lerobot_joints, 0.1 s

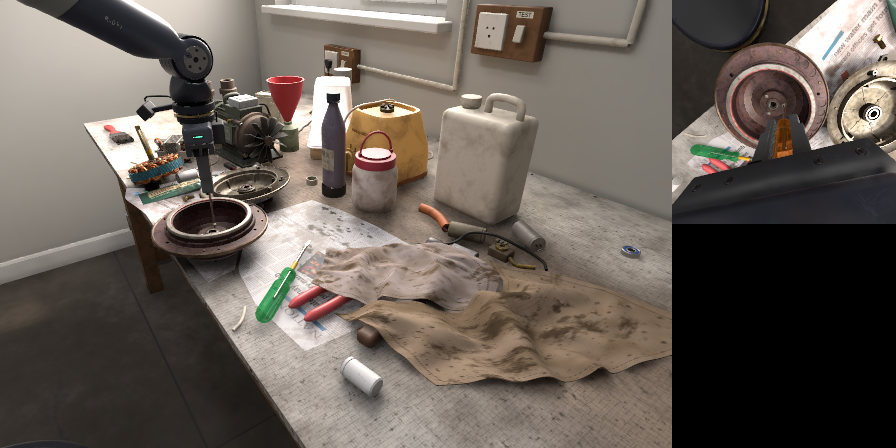R joints -6 50 72 -1 57 25, 587 50 126, 0 -1 -100, 33 94 -1, 19. Torso joints 505. Base. Camera 356 -702 461, 50 71 -49, 82 -57 0
{"j1.pos": -5.6, "j2.pos": 50.2, "j3.pos": 72.4, "j4.pos": -0.5, "j5.pos": 57.2, "j6.pos": 25.1, "grip.pos": 17, "t1.pos": 505.0, "forward.pos": 0.0, "left.pos": 0.0, "turn_left.pos": 0.0}

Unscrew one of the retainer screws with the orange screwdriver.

{"j1.pos": -5.4, "j2.pos": 50.4, "j3.pos": 72.7, "j4.pos": 0.2, "j5.pos": 57.0, "j6.pos": -6.0, "grip.pos": 0, "t1.pos": 504.7, "forward.pos": 0.0, "left.pos": 0.0, "turn_left.pos": 0.0}
